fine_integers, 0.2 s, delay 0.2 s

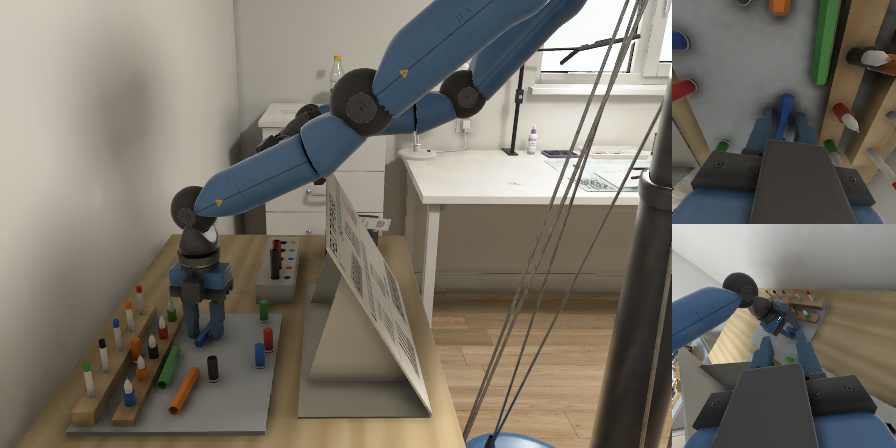R 602 207 1023, 13 89 -44, 82 -34 -45, 34. L 585 390 821, 0 0 -100, 96 29 0, 34. Base. Camera 11 1069 1345, 40 -84 -35, -90 -43 1
60210,20727,102340,-18999,-9215,-7340,3432,58473,38983,82114,-18766,-25178,76,3432,0,0,0

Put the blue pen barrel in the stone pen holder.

60225,20706,102367,-18998,-9216,-7341,3432,58406,38956,82098,-18767,-25180,73,145,-8,-3,2
